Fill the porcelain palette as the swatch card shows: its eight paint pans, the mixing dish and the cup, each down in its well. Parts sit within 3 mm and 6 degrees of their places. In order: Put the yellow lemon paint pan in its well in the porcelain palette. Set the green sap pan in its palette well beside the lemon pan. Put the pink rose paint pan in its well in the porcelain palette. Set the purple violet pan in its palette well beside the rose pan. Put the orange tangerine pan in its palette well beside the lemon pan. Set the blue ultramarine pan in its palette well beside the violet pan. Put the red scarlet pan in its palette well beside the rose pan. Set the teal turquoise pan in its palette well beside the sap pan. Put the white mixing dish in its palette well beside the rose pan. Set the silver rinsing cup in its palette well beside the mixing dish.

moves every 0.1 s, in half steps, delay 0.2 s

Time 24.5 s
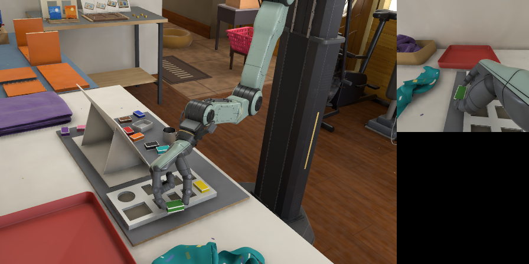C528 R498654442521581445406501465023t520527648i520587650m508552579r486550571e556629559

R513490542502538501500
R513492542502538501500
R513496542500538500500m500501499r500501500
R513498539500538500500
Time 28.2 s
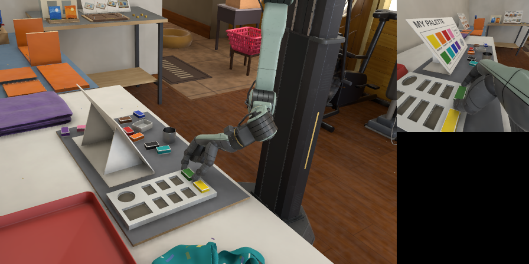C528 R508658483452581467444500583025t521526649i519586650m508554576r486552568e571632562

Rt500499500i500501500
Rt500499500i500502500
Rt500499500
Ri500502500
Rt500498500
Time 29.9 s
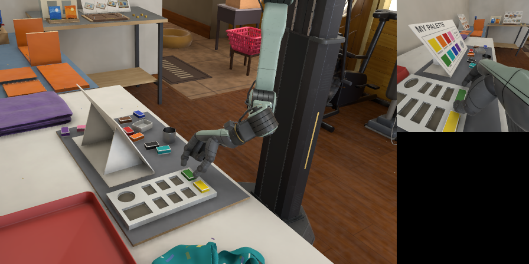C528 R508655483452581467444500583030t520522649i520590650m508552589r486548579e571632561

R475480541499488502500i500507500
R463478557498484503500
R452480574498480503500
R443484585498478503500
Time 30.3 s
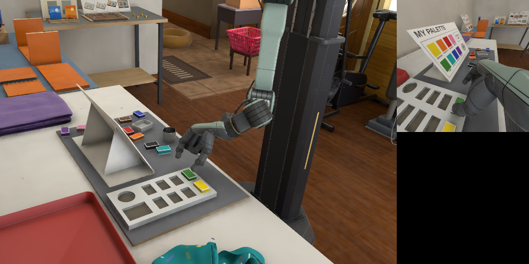C528 R504651490454581463438500579042t520514649i520598650m508552589r486549579e571633567

R440486588495478504500
R439488585495478504500
R444490576497478505500
R449492568497480505500
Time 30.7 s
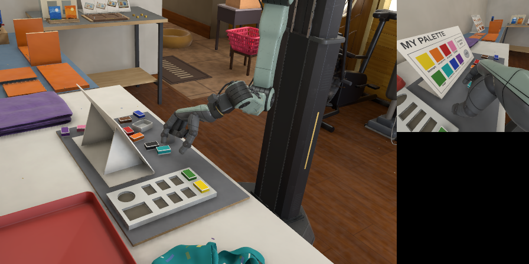C528 R492648508460579454426501567043t520514649i520599650m508552589r486549579e574636586

R452494562497484505500
R453496561498484503500
R452498558496484503500
R453496556496486503500
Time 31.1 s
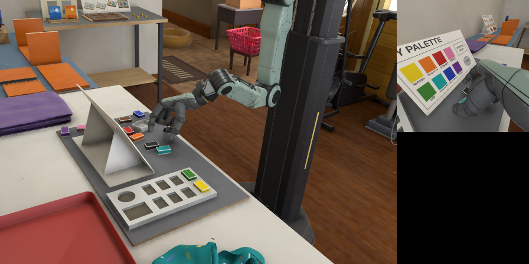C528 R481646522466577446416501555043t520514649i520599650m508552589r486549579e581636597

R452498553498486503500
R451500551498486503500
R450500552496486503500
R447500553497484501500
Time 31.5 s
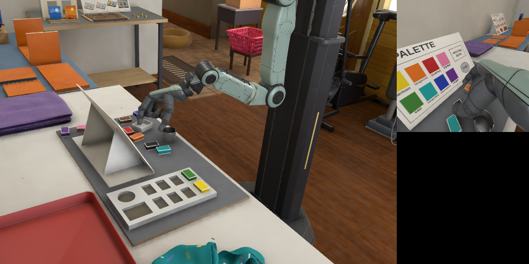C528 R470645534472575441410501544043t520514649i520599650m508552589r486549579e585636598

R445500554499484502500
R439502555496482503500
R431502558496480503500
R423504560497480501500
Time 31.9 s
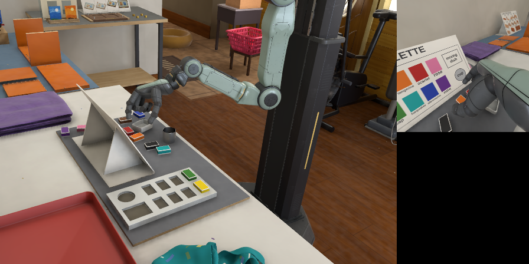C528 R459645546479574436405501531043t520514649i520599650m508552589r486549579e581636593

R414506560497478501500
R410510555496476503500
R410512542496478503500
R414514532497480501500
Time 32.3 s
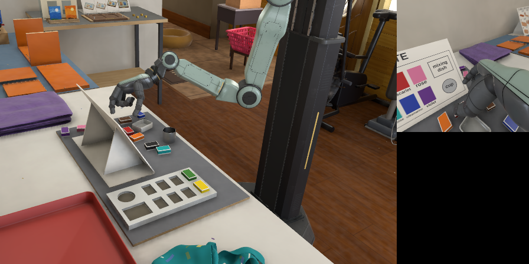C528 R442646558490571430401500514043t520514649i520599650m508552589r486549579e562636593

R418516516497482501500
R425520499498484499500
R429524488500486500500
R435524477499486502500
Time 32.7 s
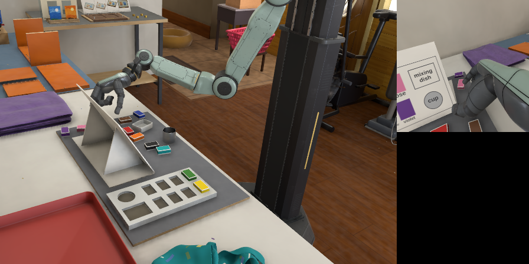C528 R423649564502569427400500498043t520514649i520599650m508552589r486549579e539629597

R443524466497486501500
R456522464500488500500
R467518468500492500500
R480514475500496500500
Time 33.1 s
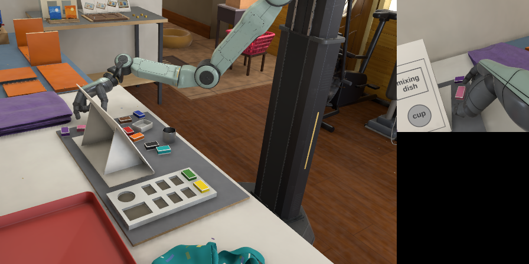C528 R410654559511567426401500486043t520514649i520599650m508552589r486549579e521620599

R492508486
R498502495502500501500
hold
hold
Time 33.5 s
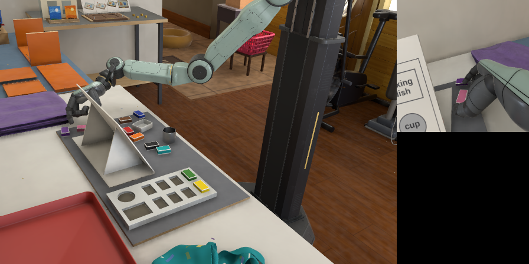C528 R406657555513567427402500482043t520514649i520599650m508552589r486549579e513615598

R501502498
hold
hold
R498518499500496500500t500504500i500498500
R497534498500494500500t500508500i500494500
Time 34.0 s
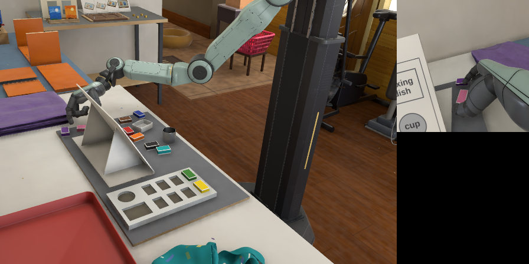C528 R406657555513567427402500482043t520514649i520599650m508552589r486549579e513615598

R497526498t500511500i500491500
R500510500t500511500i500489500
R502500501500500500500t500509500i500489500
Rt500501500i500498500
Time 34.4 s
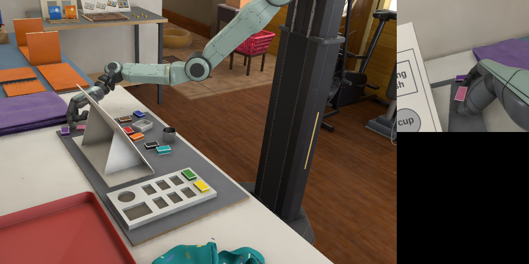C528 R406662554515567427402500480033t520520649i520594650m508552589r486549579e511612598

Rt501504499i501495499m500500498r500500498
Rt501509498i502491498m500500496r500500496
Rt501511498i502489498
R500496500t500512498i501488498m500500496r500500496
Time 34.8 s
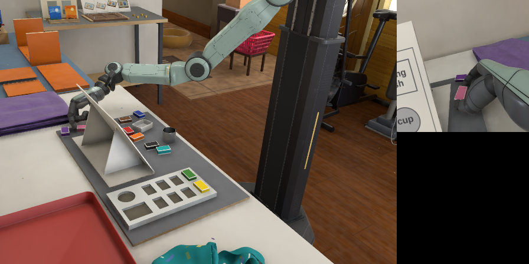C528 R406662555515567427402500479026t520525649i520588650m508552589r486549579e511612598

R502482501m500500496r500500497
R503466504t501512498m500500496r500500497
R511450513500504500500m500500496r500501497
R522440522500508500500m500500496r500501497
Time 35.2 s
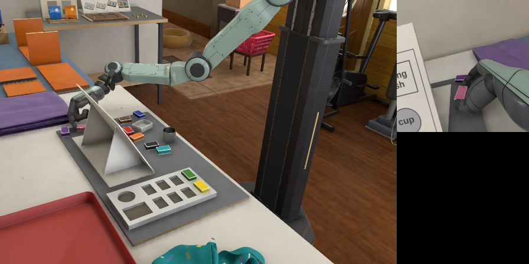C528 R406660555515567427402500480024t519526648i520586650m508552583r486549574e511613598

R534442526500510500500
R542446528498512499500m500501497r500501497
R544450527498514499500
R550456517500516500500
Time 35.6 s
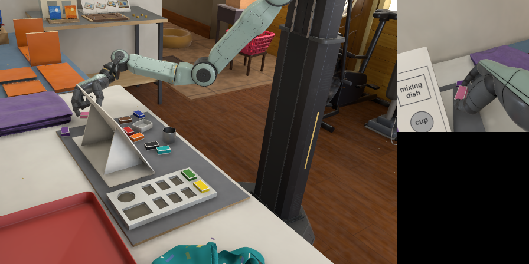C528 R410648559511567427401500485024t520526648i520586650m508552579r486550571e519619599

R560460504498518499500m500501499r500502498
R567464494498518499500
R575470473498520499500
R583478450499524497500
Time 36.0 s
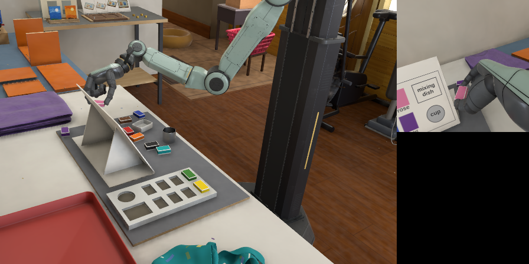C528 R421638563501567426400500498024t520526648i520586650m508554577r486551568e533627598

R585486430501524498500
R583492420500524500500
R575496418498522499500
R566498422498520499500
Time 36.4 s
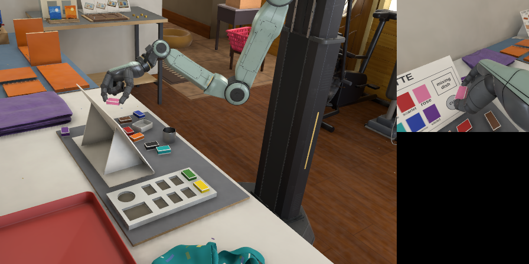C528 R438633553488568427401500517025t520526648i520586650m508554576r486552567e553634592

R560500426500518500500
R555502430499516502500
R552504431497514501500
R550504431498514499500
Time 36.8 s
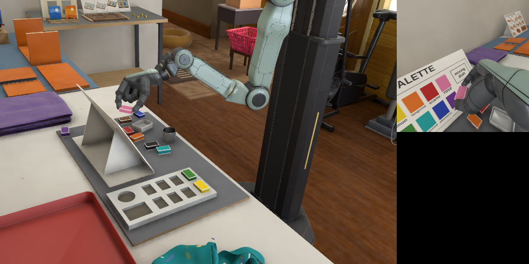C528 R453632536476568430406500533025t520526648i520586650m508554576r486552567e570636590

R548504431500516500500
R546506430500516500500
R546508430498514499500
R545508427498514499500
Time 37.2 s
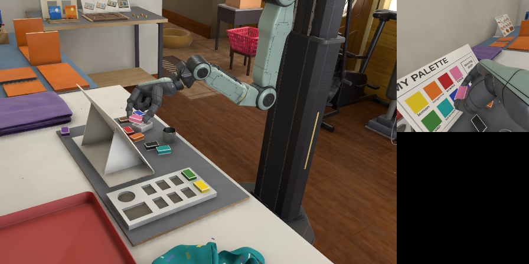C528 R464633521467567434411500545025t520526648i520586650m508554576r486552567e575637591

R547508423501516498500
R548512417501518498500
R548514410500518500500
R546518402498520499500
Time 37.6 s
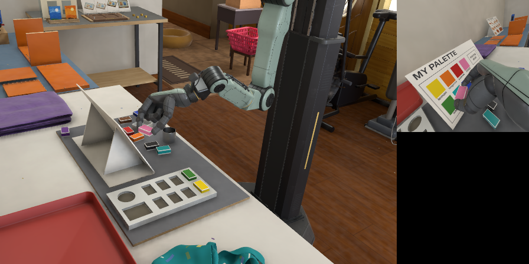C528 R474635505458567438417500556025t520526648i520586650m508554576r486552567e572636587

R543522398499520497500
R538526400501518498500
R529528402501518498500
R521528409501516498500
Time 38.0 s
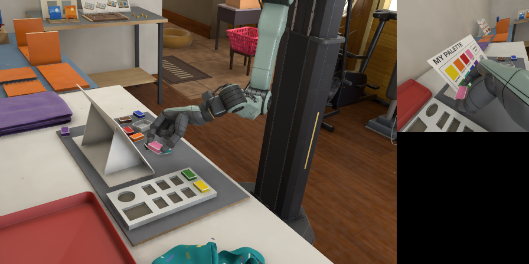C528 R483639484449567446427500568025t520526648i520586650m508554576r486552567e568634571

R514528418501514498500
R511532426499512497500
R508534431498510499500
R504536440498510499500
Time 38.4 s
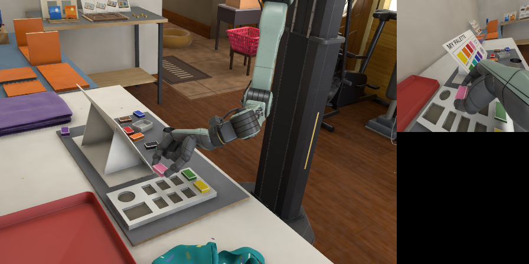C528 R488645464442567453437499578025t520526648i520586650m508554576r486552567e565627551

R502536455501506498500
R501532473501504498500
R500520491
R501506498
